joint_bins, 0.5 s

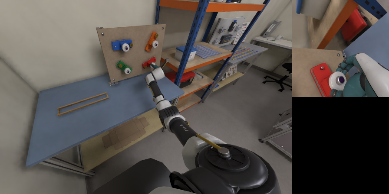R joints 48 20 56 -14 -37 153, 744 -503 963, 100 1 0, 1 -77 -64, 39, tips 16 18 124, 24 71 125, 7 72 124, -10 43 55, -22 42 51. Torso joints 284. Base. Head -30 42. Camera 104 -45 1383, 59 -37 -72, -50 -87 4

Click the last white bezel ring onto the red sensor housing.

127 128 131 129 126 128 121 125 94 138 130 145 132 129 145 132 128 128 128 128 128 128 128 128 128 128 128 128
